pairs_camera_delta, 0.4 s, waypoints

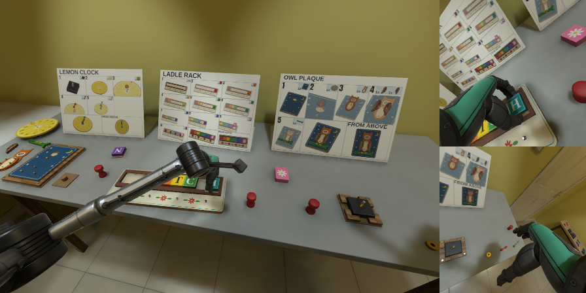R 480 47 275, 2 78 63, 84 -35 41, 96, tips 15 -12 123, 21 106 124, 4 106 125, -13 107 122, -28 104 102. L -24 115 587, 2 78 63, -14 63 -77, 41, tips 15 -17 124, 23 -73 126, 6 -73 126, -10 -43 56, -22 -41 51. Base. Head 11 32. Camera 494, -3 -77 -63

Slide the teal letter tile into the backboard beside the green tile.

R: position x=+0 y=+0 z=+0 thumb thumb_x=+0 thumb_y=+0 thumb_z=+0 | L: position x=+0 y=+0 z=+0 grip=+12 thumb thumb_x=+0 thumb_y=+4 thumb_z=+0 index index_x=+0 index_y=-9 index_z=+0 middle middle_x=+0 middle_y=-8 middle_z=+0 ring ring_x=+0 ring_y=+2 ring_z=+3 little little_x=+0 little_y=+1 little_z=+2 | base forward=+0 left=+0 turn_left=+0.0 | head pan=+0.1 tilt=-0.1
